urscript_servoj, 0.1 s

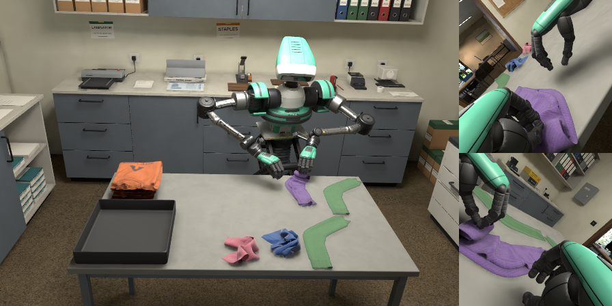R joints 90 85 -101 120 99 -15 -22, 491 -220 55, 28 25 -93, 68 63 38, 21, tips 15 29 124, 21 65 125, 4 65 125, -13 65 122, -28 68 110. L joints 76 36 -88 122 25 -57 60, 450 -66 43, 21 -17 -96, -75 61 -27, 0, tips 16 -48 119, 21 -56 124, 4 -54 123, -12 -57 122, -27 -59 109. Torso joints 216. Base. Camera 2092 -903 1012, -87 23 -44, 25 97 3
servoj([1.5721, 1.4824, -1.7659, 2.0936, 1.7197, -0.2579, -0.3888]) # right
rq_move(200) # right
set_thumb([0.015, 0.029, 0.124]) # right
set_index([0.021, 0.065, 0.125]) # right
set_middle([0.004, 0.065, 0.125]) # right
set_ring([-0.013, 0.065, 0.122]) # right
set_little([-0.028, 0.068, 0.110]) # right
servoj([1.3328, 0.6255, -1.5405, 2.1276, 0.4290, -0.9880, 1.0539]) # left
rq_move(255) # left
set_thumb([0.016, -0.048, 0.119]) # left
set_index([0.021, -0.056, 0.124]) # left
set_middle([0.004, -0.054, 0.123]) # left
set_ring([-0.012, -0.057, 0.122]) # left
set_little([-0.027, -0.059, 0.109]) # left
set_torso([0.216])
set_base([0.000, 0.000, 0.0000])

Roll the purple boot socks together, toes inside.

servoj([1.5728, 1.4831, -1.7655, 2.0946, 1.7198, -0.2585, -0.3883]) # right
set_thumb([0.015, 0.030, 0.124]) # right
set_index([0.021, 0.065, 0.126]) # right
set_middle([0.004, 0.065, 0.126]) # right
set_little([-0.028, 0.067, 0.109]) # right
servoj([1.4065, 0.5709, -1.5405, 2.0643, 0.6387, -1.0533, 0.9771]) # left
rq_move(236) # left
set_thumb([0.016, -0.037, 0.124]) # left
set_index([0.021, -0.060, 0.125]) # left
set_middle([0.004, -0.058, 0.125]) # left
set_ring([-0.012, -0.056, 0.122]) # left
set_little([-0.027, -0.058, 0.109]) # left
